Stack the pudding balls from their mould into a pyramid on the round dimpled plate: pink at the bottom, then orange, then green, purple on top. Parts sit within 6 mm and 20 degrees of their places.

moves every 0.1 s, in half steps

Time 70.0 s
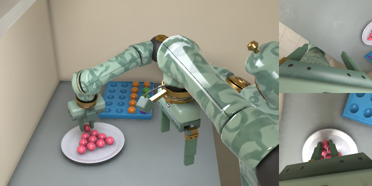C532 R453695504489597523590500543024e518635533 L520635409501600501465500594110e553594346

R503512501500500500512
R502504499
hold
hold
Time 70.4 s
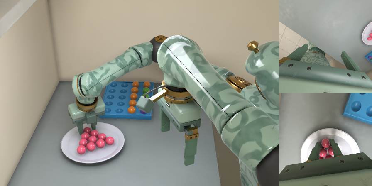C532 R453696504489597523590500543036e517635533 L520634409501600501465500594110e553594346

hold
R501482502
R503462505
R516446520500508500500
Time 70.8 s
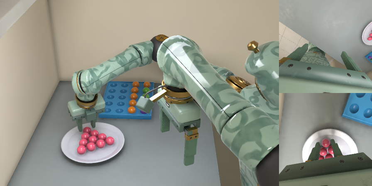C532 R453693505489597523590500544036e518634534 L520635409501600501465500594110e553594346

R531442542500514500500
R547460565500516500500
R560484580500516500500
R564498587500516500500
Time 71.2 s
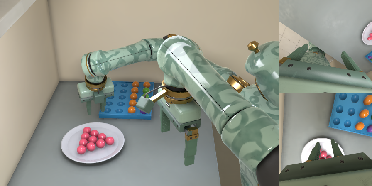C532 R462684517491597524594501533036e529639542 L520634409501600501465500594110e553594346

R564502587502516499500
R566504588502518499500e565562528
R566504588502518499500e568554521
R566504588502516499500e567540517
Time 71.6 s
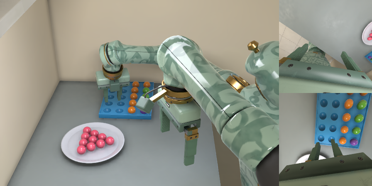C532 R476685536494597525598501522036e544653548 L520634409501600501465500594110e553594346

R566504588502516499500e568526514
R567502590502518499500e570510513
R566502588502518499500e570504510
R566502588502516499500e562506506
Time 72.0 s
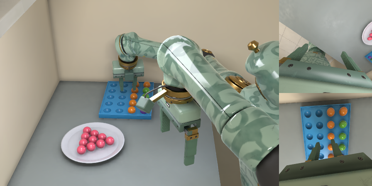C532 R490686555497597525600501509036e559657551 L520634409501600501465500594110e553594346

R566504588502516499500e557510502
R562510586502516499500e550512499
R557512580500516500500
R546512560500514500500
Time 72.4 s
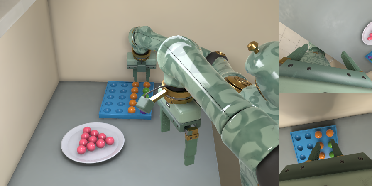C532 R503688574500597525600500498036e570660551 L520635409501600501465500594110e553594346

R532508539502512499500
R515504519
hold
hold
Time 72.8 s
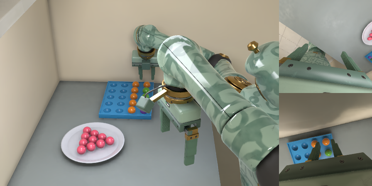C532 R507689579502597526600500492036e572661551 L520634409501600501465500594110e553594346

R500498500
R500500500
R500514500500502500500
R500528500
R500530500
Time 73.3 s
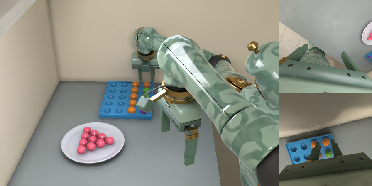C532 R507692579502597526600500492036e572663550 L520634409501600501465500594110e553594346

R500526500501500502497
R502518499501500502496e499518496
R502510499e499516496
R500504500500500500497
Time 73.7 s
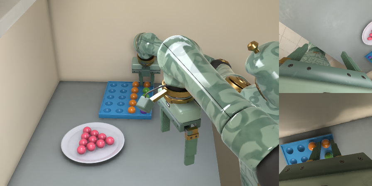C532 R507697579502596526600500491032e573666549 L520634409501600501465500594110e553594346

hold
R501500502500500500497
hold
hold
